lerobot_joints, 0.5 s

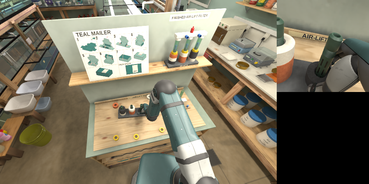R joints -28 65 110 -43 35, 532 288 932, 7 43 -90, 100 2 9, 48, tips 16 15 125, 20 78 125, 3 78 125. Torso joints 860. Base. Head 14 49. Camera 16 191 1808, 63 15 -76, 23 -97 0
{"j1.pos": -28.1, "j2.pos": 64.8, "j3.pos": 110.4, "j4.pos": -43.4, "j5.pos": 34.5, "grip.pos": 50, "thumb_x.pos": 15.9, "thumb_y.pos": 15.4, "thumb_z.pos": 124.5, "index_x.pos": 20.4, "index_y.pos": 78.3, "index_z.pos": 125.4, "middle_x.pos": 3.4, "middle_y.pos": 77.8, "middle_z.pos": 125.0, "t1.pos": 859.6, "forward.pos": 0.0, "left.pos": 0.0, "turn_left.pos": 0.0, "pan.pos": 13.5, "tilt.pos": 49.5}

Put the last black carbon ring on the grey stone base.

{"j1.pos": -28.1, "j2.pos": 64.7, "j3.pos": 110.5, "j4.pos": -43.5, "j5.pos": 34.5, "grip.pos": 71, "thumb_x.pos": 15.9, "thumb_y.pos": 0.5, "thumb_z.pos": 123.6, "index_x.pos": 21.0, "index_y.pos": 91.9, "index_z.pos": 125.4, "middle_x.pos": 3.5, "middle_y.pos": 92.1, "middle_z.pos": 125.0, "t1.pos": 859.5, "forward.pos": -0.1, "left.pos": 0.0, "turn_left.pos": 0.0, "pan.pos": 13.5, "tilt.pos": 49.5}
